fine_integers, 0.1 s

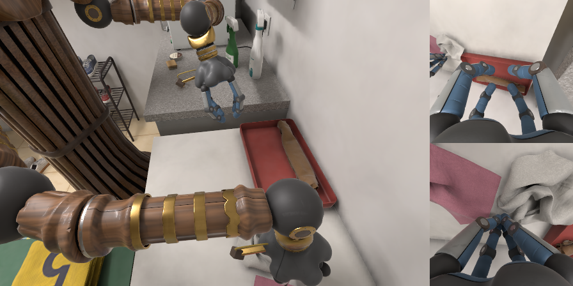R 949 -294 866, 23 0 -97, 34 94 8, 1, tips 0 -9 181, 11 -1 184, -2 12 184, -9 0 183. L 681 54 999, 38 -18 -91, -86 30 -42, 47, tips 0 33 179, 33 0 179, 0 -33 179, -35 0 179. Base. Camera 834 -444 1419, -26 62 -74, 94 33 -5
94879,-29374,86597,5153,28632,594,129,0,-922,18125,1066,-121,18390,-199,1167,18398,-889,30,18330,68070,5373,99921,-16542,23567,-5516,4663,0,3336,17915,3282,-16,17876,-1,-3287,17889,-3470,-8,17892,0,0,0

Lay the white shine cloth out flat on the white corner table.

94501,-29161,88314,5131,28488,688,0,0,1677,16381,-3198,21,15674,-41,-2764,15758,3077,47,15756,68003,5327,99925,-16540,23567,-5513,3946,0,2943,17917,2931,-16,17827,-1,-2884,17842,-3082,-8,17893,3,3,4
